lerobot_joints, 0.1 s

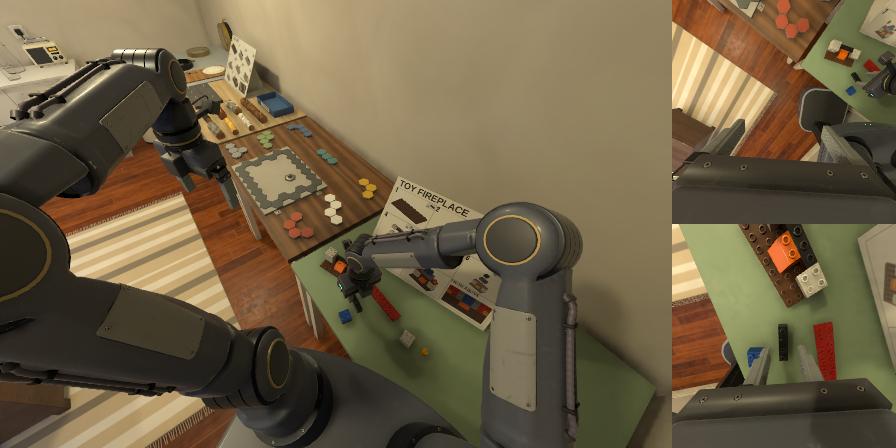R joints -32 63 16 96 -44 45 27, 361 115 60, 0 1 -100, 79 -62 0, 38. L joints 25 -10 -1 91 -18 90 -28, 285 439 401, 0 0 -100, 0 -100 0, 110. Torso joints 554. Base. Camera 42 35 763, 59 27 -76, 42 -91 0
{"right_j1.pos": -31.7, "right_j2.pos": 63.0, "right_j3.pos": 16.4, "right_j4.pos": 96.3, "right_j5.pos": -44.0, "right_j6.pos": 45.0, "right_j7.pos": 27.1, "right_grip.pos": 35, "left_j1.pos": 25.2, "left_j2.pos": -9.9, "left_j3.pos": -1.0, "left_j4.pos": 90.8, "left_j5.pos": -18.1, "left_j6.pos": 90.0, "left_j7.pos": -27.7, "left_grip.pos": 100, "t1.pos": 553.6, "forward.pos": 0.0, "left.pos": 0.0, "turn_left.pos": 0.0}

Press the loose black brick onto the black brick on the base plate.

{"right_j1.pos": -32.2, "right_j2.pos": 64.2, "right_j3.pos": 15.4, "right_j4.pos": 96.2, "right_j5.pos": -44.1, "right_j6.pos": 43.7, "right_j7.pos": 29.2, "right_grip.pos": 35, "left_j1.pos": 25.2, "left_j2.pos": -9.9, "left_j3.pos": -1.1, "left_j4.pos": 90.8, "left_j5.pos": -18.1, "left_j6.pos": 90.0, "left_j7.pos": -27.7, "left_grip.pos": 100, "t1.pos": 553.5, "forward.pos": 0.0, "left.pos": 0.0, "turn_left.pos": 0.0}
